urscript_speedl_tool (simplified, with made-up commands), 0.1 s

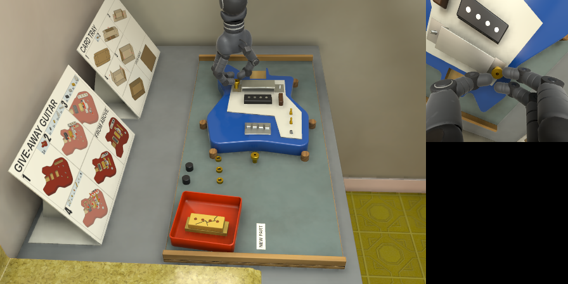R 33 828 1211, 0 100 0, -91 0 -41, 9, tips 0 -19 159, 15 19 161, -15 5 157. Base. Camera 911, -3 67 74, 100 5 0

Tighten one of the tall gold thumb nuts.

speedl(in_tool([-0.006, -0.016, 0.001, -0.01, 0.07, 1.33]), a=5)
rq_move(255)
set_thumb([0.000, -0.023, 0.015])
set_index([0.000, 0.024, 0.013])
set_middle([0.000, 0.000, 0.000])
set_base([0.000, 0.000, 0.00])
